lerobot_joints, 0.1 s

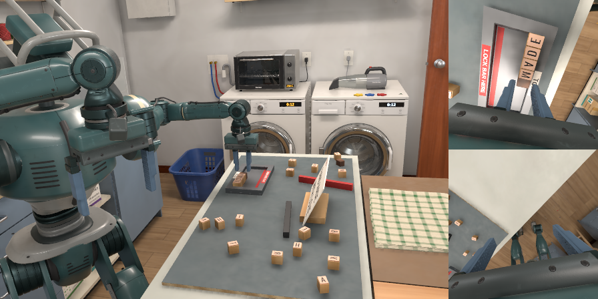R joints 126 13 -103 71 -56 98 -124, 478 -44 1174, 0 0 -100, 0 -100 0, 110. L joints 99 143 -95 113 83 -93 -86, 66 595 918, 0 0 -100, -83 -56 0, 31. Torso joints 378. Base. Camera 1075 -293 1456, -74 59 -33, 64 76 -7
{"right_j1.pos": 126.1, "right_j2.pos": 13.1, "right_j3.pos": -103.0, "right_j4.pos": 70.9, "right_j5.pos": -55.6, "right_j6.pos": 98.0, "right_j7.pos": -123.8, "right_grip.pos": 100, "left_j1.pos": 99.2, "left_j2.pos": 143.4, "left_j3.pos": -95.5, "left_j4.pos": 113.4, "left_j5.pos": 83.4, "left_j6.pos": -93.1, "left_j7.pos": -86.0, "left_grip.pos": 28, "t1.pos": 377.6, "forward.pos": 0.0, "left.pos": 0.0, "turn_left.pos": 0.0}

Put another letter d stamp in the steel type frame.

{"right_j1.pos": 126.1, "right_j2.pos": 13.0, "right_j3.pos": -103.0, "right_j4.pos": 70.8, "right_j5.pos": -55.6, "right_j6.pos": 98.0, "right_j7.pos": -123.8, "right_grip.pos": 100, "left_j1.pos": 98.5, "left_j2.pos": 141.1, "left_j3.pos": -93.6, "left_j4.pos": 111.1, "left_j5.pos": 84.7, "left_j6.pos": -94.2, "left_j7.pos": -86.6, "left_grip.pos": 33, "t1.pos": 377.6, "forward.pos": -0.2, "left.pos": 0.1, "turn_left.pos": 0.0}
